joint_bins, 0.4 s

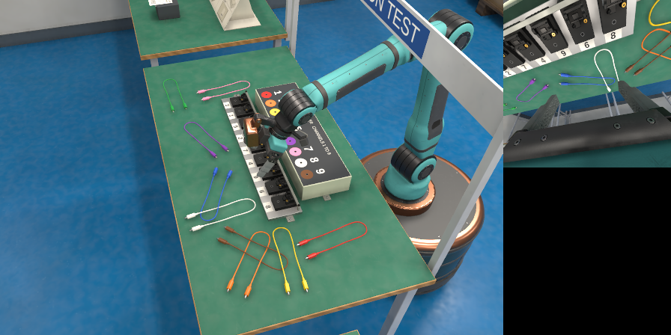R joints -19 1 102 -15 51 25, 739 191 956, 48 -4 -87, 0 100 -4, 110. Base. Camera 925 1175 1962, -11 -68 -72, -99 17 0

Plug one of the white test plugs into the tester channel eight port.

126 153 115 134 100 112 98 128 128 128
